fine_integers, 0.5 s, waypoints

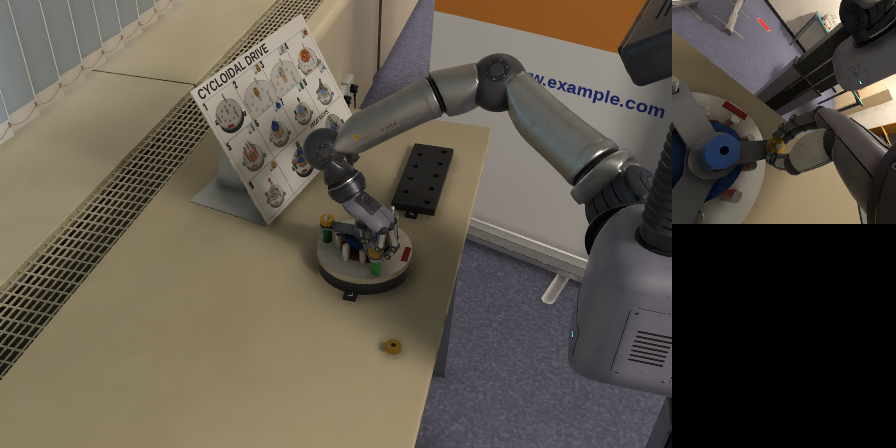R 447 -188 91, 0 0 -100, -97 26 0, 18, tips 11 23 104, 20 53 105, 5 55 105, -8 34 53. Base. Camera 233 772 903, 23 -76 -61, -96 -29 0
44740,-18846,9133,-19066,24924,-3,1840,1102,2326,10434,2023,5343,10530,527,5510,10504,-835,3401,5282,0,0,0

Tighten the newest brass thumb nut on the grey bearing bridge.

44681,-18827,9141,-13151,28522,7,162,1755,5682,8916,1723,3643,9930,427,3910,9804,-835,3401,5082,13,5,-2
